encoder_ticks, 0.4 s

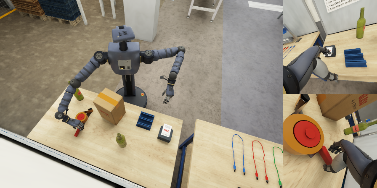R joints 61 47 -70 30 125 -74 -131, 603 -461 45, 34 1 -94, -3 100 0, 56, tips 15 11 125, 21 82 126, 4 82 126, -12 83 121, -28 84 109. L joints 82 106 -91 131 76 -34 38, 417 362 250, 15 -32 -94, -99 -3 -15, 80, tips 15 1 124, 24 -94 126, 6 -94 125, -10 -40 66, -21 -39 59. Torso joints 644. Base. Camera 1064 114 1320, -55 3 -84, 4 100 1
2737,2580,1251,2388,3473,1205,560,56,15,11,125,21,82,126,4,82,126,-12,83,121,-28,84,109,2982,3256,1017,3542,2917,1662,2481,80,15,1,124,24,-94,126,6,-94,125,-10,-40,66,-21,-39,59,644,0,0,2048

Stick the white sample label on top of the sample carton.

2769,2651,1261,2520,3446,1199,653,55,16,11,125,21,83,126,4,82,126,-12,83,121,-28,85,109,2982,3257,1017,3542,2917,1662,2480,80,15,0,124,24,-94,126,7,-94,125,-10,-41,65,-21,-39,59,644,0,0,2048
